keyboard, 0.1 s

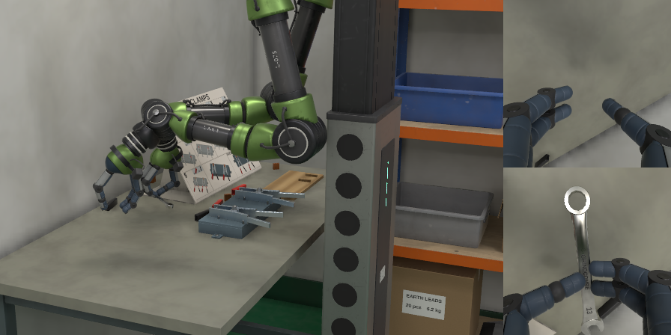R -266 688 2085, -29 95 -5, -74 -26 -62, 4, tips 0 -10 128, 12 10 131, -12 10 131. L -329 621 1818, -25 97 5, -86 -20 -47, 34, tips 0 26 146, 12 -25 147, -12 -25 147. Base. Camera 1549, 0 28 96, 100 0 0

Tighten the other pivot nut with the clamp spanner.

R> d7 r1 k2 e6 j1 x4 index 0 -1 -1 middle 0 -1 -1
